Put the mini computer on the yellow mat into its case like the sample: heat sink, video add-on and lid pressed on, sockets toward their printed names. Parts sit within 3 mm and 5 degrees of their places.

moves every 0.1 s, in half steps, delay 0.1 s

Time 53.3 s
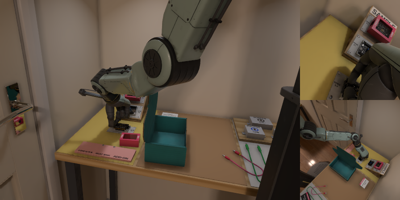C522 R467614458500600500530500595001t522540629i524568631m508552581r487549572e511525364

R500498500
R500494500m500501497r500501497
R500490500
R500488500
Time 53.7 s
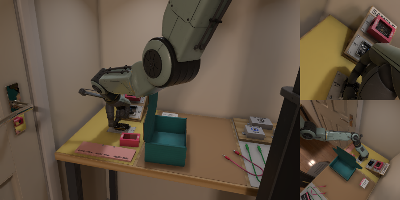C522 R467614458500600500530500595002t522540629i524568631m508553577r486550569e511525364

R500490502m500501500r500501499
R502494504500500498500
R505496506
R503498506
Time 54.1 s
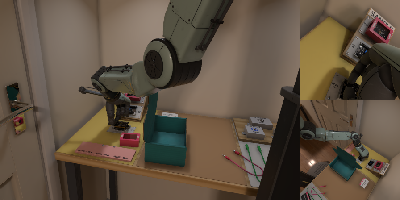C522 R468612458500600500530500595002t523540629i524568631m508554576r486551567e512525364

hold
hold
R502500500
hold
hold
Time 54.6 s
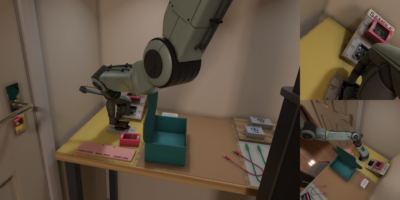C522 R468612459501600500530500595002t523540629i524568631m508554576r486551567e512525364

R500502500
R500504500
R500508500
R500510500
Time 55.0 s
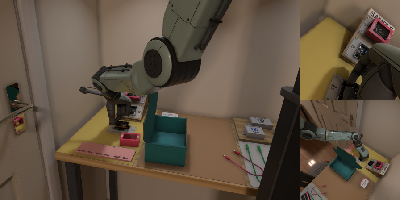C522 R468612459501600500530500595002t523540629i524568631m508554576r486551567e512525364

R500508500
R500506500
R500504500
hold
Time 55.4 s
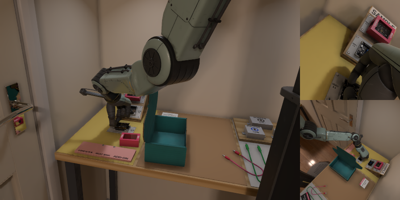C522 R468614459500600500530500595002t522539629i524568631m508554576r486551567e511525365

hold
R500500500t500504499i501496498
Rt499500500i500499500
Rt500499500i500501500
R500500500
Rt501498500i500502500
